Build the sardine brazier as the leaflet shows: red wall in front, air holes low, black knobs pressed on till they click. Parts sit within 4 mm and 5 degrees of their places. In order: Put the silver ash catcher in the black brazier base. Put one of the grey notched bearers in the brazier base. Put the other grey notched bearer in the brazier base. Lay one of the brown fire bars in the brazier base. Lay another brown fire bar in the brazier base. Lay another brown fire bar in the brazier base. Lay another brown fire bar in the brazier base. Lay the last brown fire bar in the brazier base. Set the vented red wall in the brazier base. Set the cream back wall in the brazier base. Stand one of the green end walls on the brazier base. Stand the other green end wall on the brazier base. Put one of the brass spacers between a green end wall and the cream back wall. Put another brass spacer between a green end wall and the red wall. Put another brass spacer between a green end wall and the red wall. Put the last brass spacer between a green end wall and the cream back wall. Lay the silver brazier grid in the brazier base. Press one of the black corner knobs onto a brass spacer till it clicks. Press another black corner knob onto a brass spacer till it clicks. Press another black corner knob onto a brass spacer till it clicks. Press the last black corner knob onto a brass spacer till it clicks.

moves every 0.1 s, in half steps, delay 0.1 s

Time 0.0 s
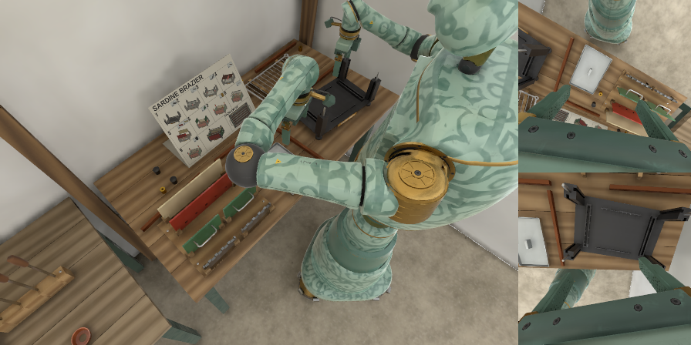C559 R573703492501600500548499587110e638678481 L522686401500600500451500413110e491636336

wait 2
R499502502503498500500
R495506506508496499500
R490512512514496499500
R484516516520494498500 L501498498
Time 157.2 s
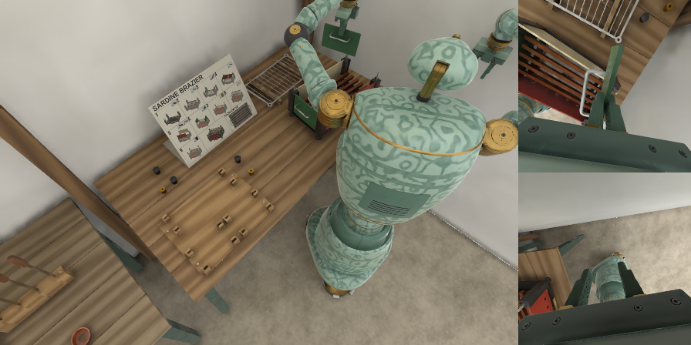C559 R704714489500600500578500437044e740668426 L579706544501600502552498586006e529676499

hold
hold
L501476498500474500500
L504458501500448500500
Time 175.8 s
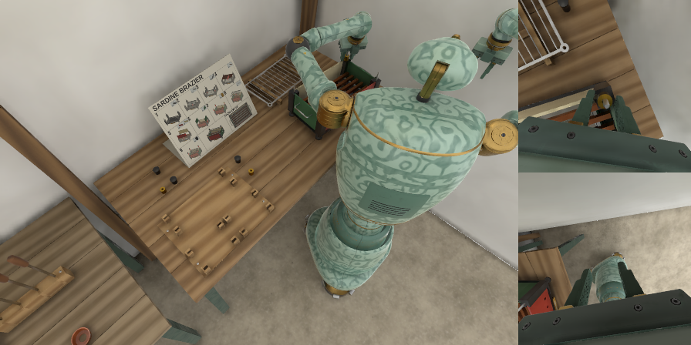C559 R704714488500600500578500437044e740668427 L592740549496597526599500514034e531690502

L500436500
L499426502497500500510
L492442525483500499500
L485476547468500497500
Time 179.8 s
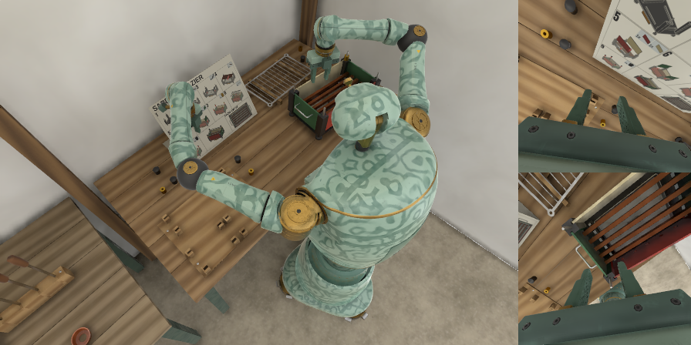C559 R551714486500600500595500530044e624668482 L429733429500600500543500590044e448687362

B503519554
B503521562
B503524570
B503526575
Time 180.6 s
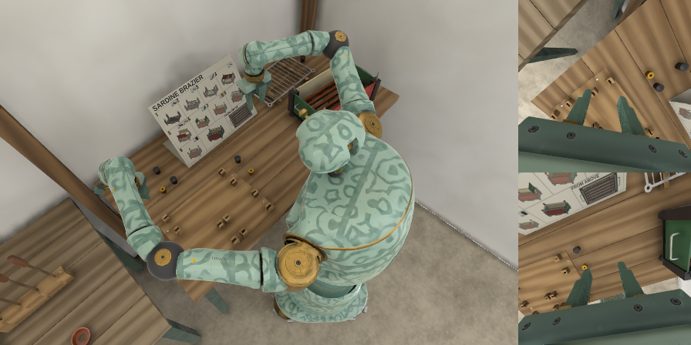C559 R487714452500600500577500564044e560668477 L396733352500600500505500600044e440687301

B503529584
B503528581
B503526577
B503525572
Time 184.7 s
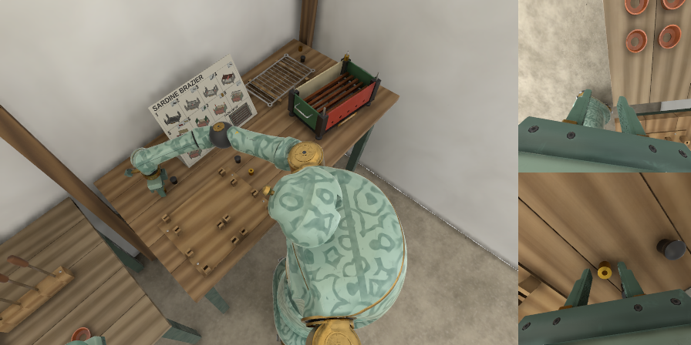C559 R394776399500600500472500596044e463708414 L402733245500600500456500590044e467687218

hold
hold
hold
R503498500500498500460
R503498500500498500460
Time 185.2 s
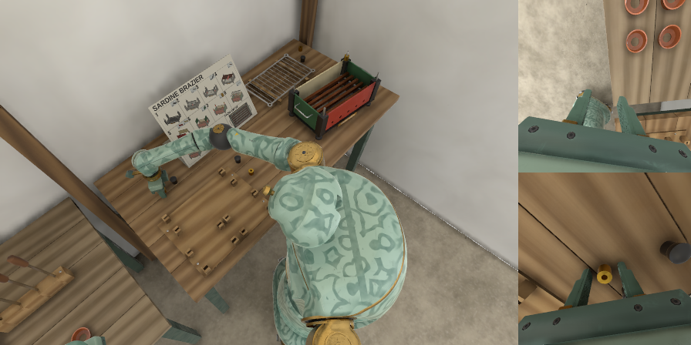C559 R394778399500600500472500596044e463709413 L402733245500600500456500590044e467687218

R502498501500500500460
R500498500500500500490
R500486500500500500490
R501462498500500500490
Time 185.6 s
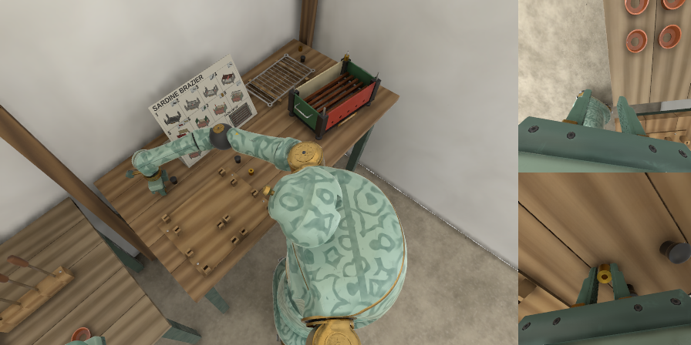C559 R394778399500600500472500596021e463709413 L402733245500600500456500590044e467687218

R503430503
R506406505e509450523
R512392507e510442526
R518386512
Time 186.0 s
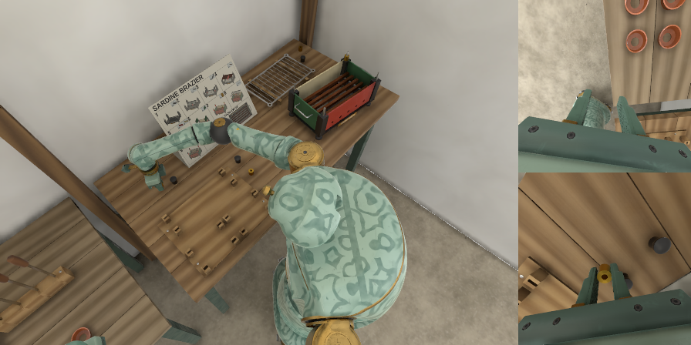C559 R394766399500600500472500596021e464702417 L402733245500600500456500590044e467687218

R525388520
R532390527
R542396534
R548404539
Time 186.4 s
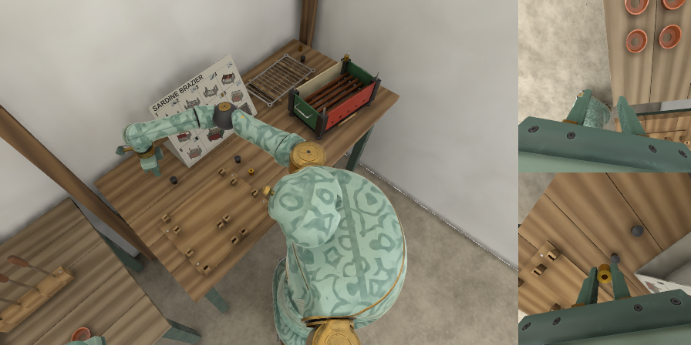C559 R399743403500600500472500596021e468691423 L402733245500600500456500590044e467687218

R546420538
R539436532
R525460520
R512482507
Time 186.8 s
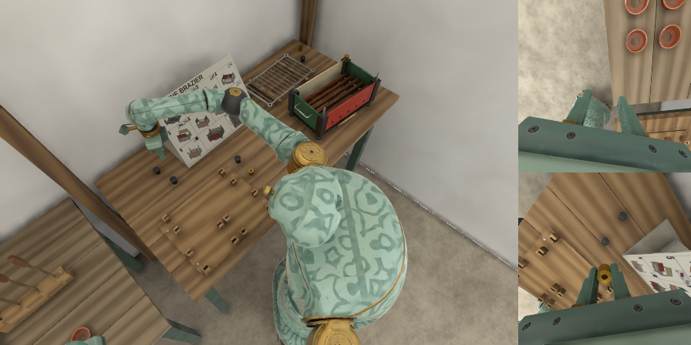C559 R407726411500600500472500596021e476684431 L402733245500600500456500590044e467687218

hold
R502498501
hold
hold
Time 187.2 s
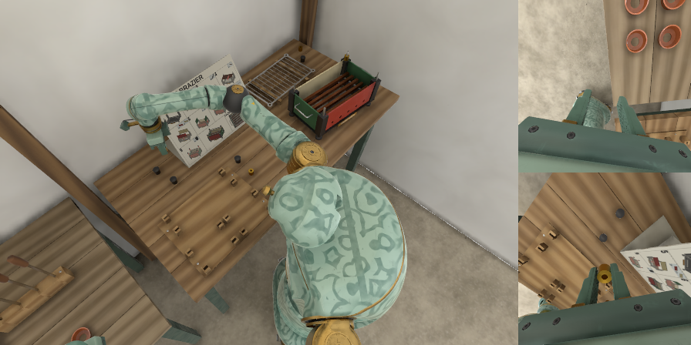C559 R409724412500600500472500596021e477683432 L402733245500600500456500590044e467687218

hold
B497498495
B492493486
B485488475
B479483465
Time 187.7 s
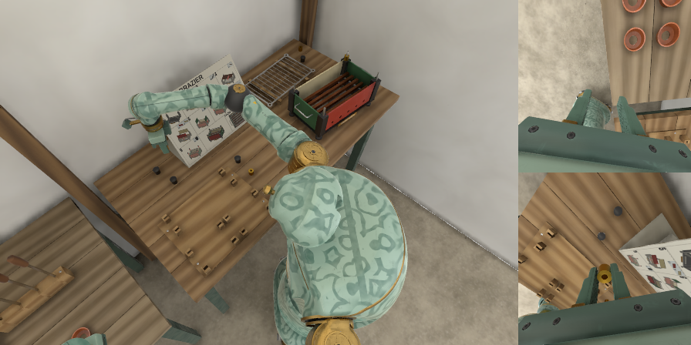C559 R411724415501600500473500596021e480683434 L401733248500600501457500591044e467687220

B473479455
B467475447
B462472440
B459470434
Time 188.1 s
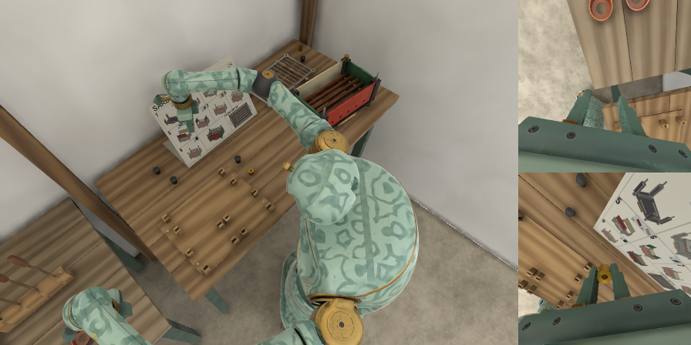C559 R435724440500600500485500599021e505683451 L405733277500600500469500595044e466687240

B456468428
B454467425
B452465423
B452465422
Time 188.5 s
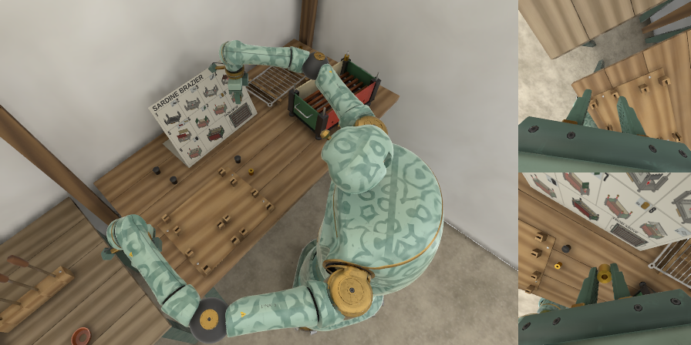C559 R480724475500600500505500600021e551683471 L418733321500600500489500599044e471687273

B453466424
B455468428
B458469432
B461471436
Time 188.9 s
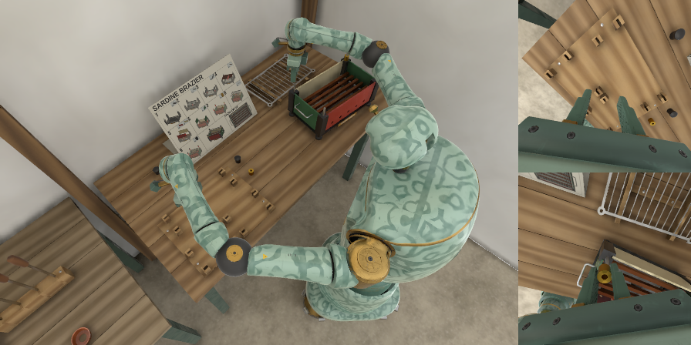C559 R536724502500600500527500596021e604683483 L442733365500600500510500599044e483686306

B466474443
B470478452
B476481461
B482486471
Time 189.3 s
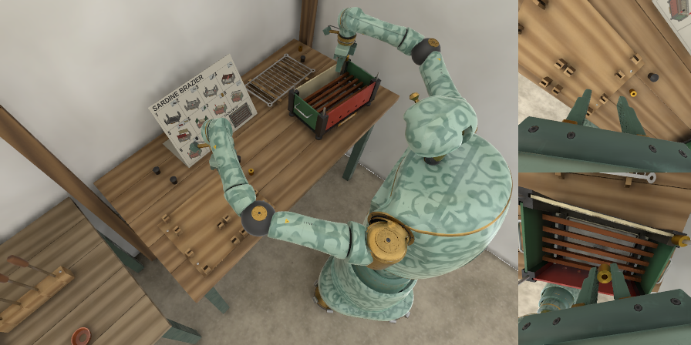C559 R582724514500600500543500590021e646683483 L466733394500600500527500596044e497686330

B489491481
B495496491
hold
hold
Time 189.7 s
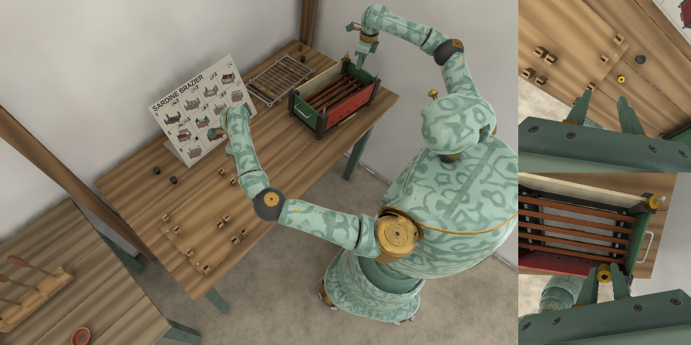C559 R600724516500600500548500588021e662683482 L477732404500600500533500594044e503687338

hold
hold
R528494497500488500500
R558492496500476500500
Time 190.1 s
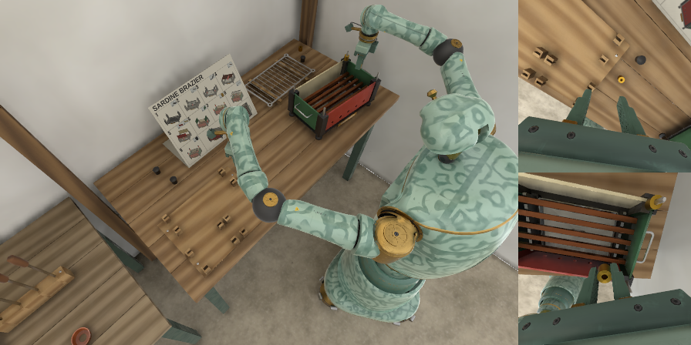C559 R599724516500600500548500588021e661683482 L476733404500600500533500594044e503687338

R588490494500462500500
R602494493500456500500
R585510495500460500500
R558524496500470500500
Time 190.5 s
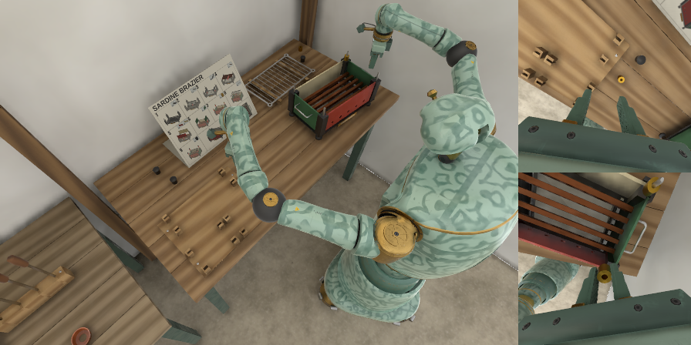C559 R617723515499600500523500597021e679686479 L476733404500600500533500594044e503687338

R528522497498482499500
hold
hold
hold
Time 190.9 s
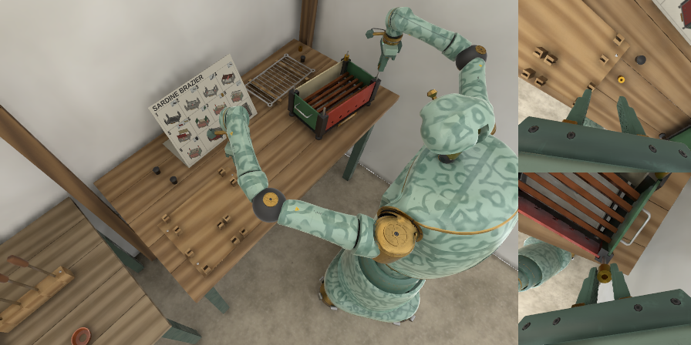C559 R622726515500600500512500599021e683688479 L476733404500600500533500594044e503687338

R501502498
R500506497
R500510497
R500510497
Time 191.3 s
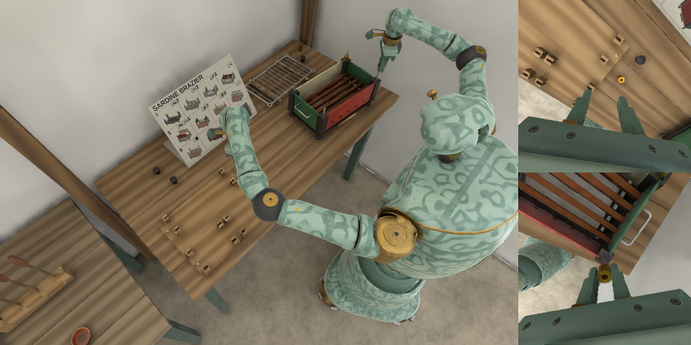C559 R622728515500600500512500599021e683688479 L476733404500600500533500594044e503687338

R501510498503500500500
R501510498
R501510498500500500500
R498510499
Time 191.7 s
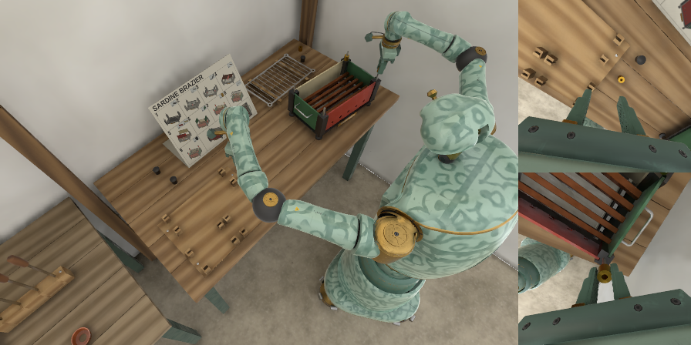C559 R622730514500600501512499599021e683689479 L476733404500600500533500594044e503687338

R500510500
R501510498
R501506498
hold
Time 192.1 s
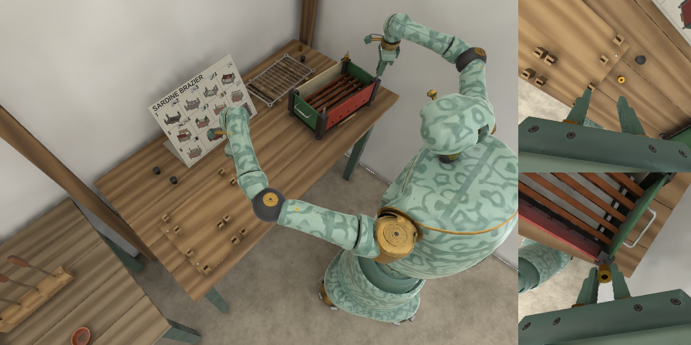C559 R622732514500600500512500599021e684690479 L476733404500600500533500594044e503687338

hold
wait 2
R501522498
R501544498
R503546500
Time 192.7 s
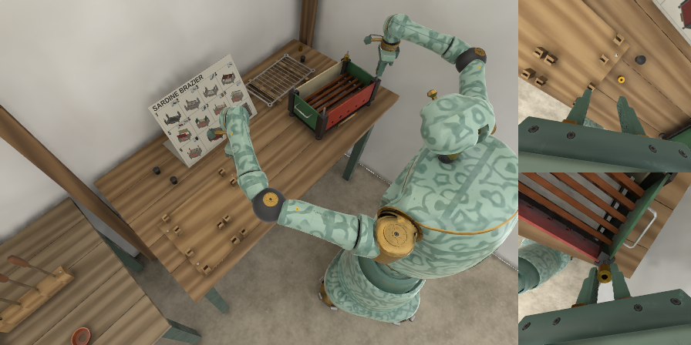C559 R622734514500600500512500599021e684690479 L476733403500600500533500594044e503686338

R503530500
R501514498
R501504498
hold
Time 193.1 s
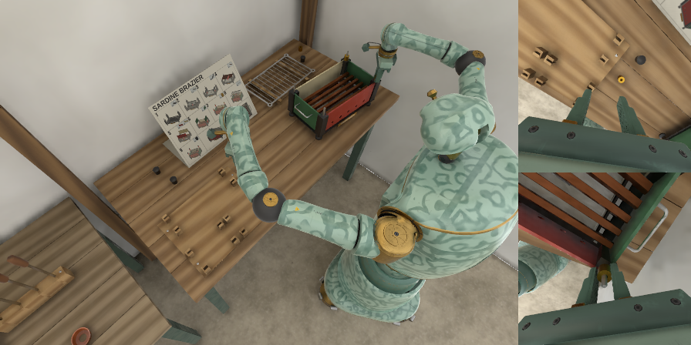C559 R622741514500600500512500599021e685693478 L476733404500600500533500594044e503687338

hold
R501500498
R501498498500500500513
hold
hold
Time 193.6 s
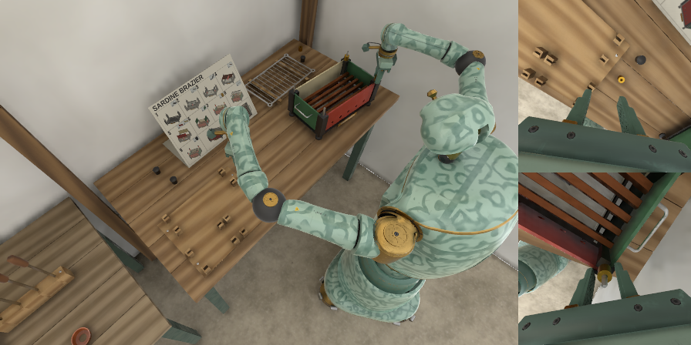C559 R622741514500600500512500599034e685693478 L476733404500600500533500594044e503687338

hold
R500496500 L502502501
R500480500 L507520514500494500500
R501458498 L514538527500488500500
R501436498 L519548534500484500500
R502428504501496498510 L517544530500486500500
